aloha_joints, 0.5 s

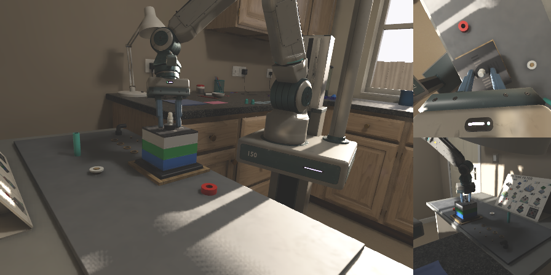R joints 13 21 -31 117 39 54 57, 440 -206 142, 20 28 -94, 81 -58 0, 38. Torso joints 475. Camera 965 258 295, -81 -53 -26, -56 83 7
[0.219, 0.365, -0.542, 2.041, 0.680, 0.948, 1.003, 0.35, 0.475]

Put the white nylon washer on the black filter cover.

[0.271, 0.451, -0.545, 1.833, 0.584, 1.085, 0.931, 0.37, 0.475]
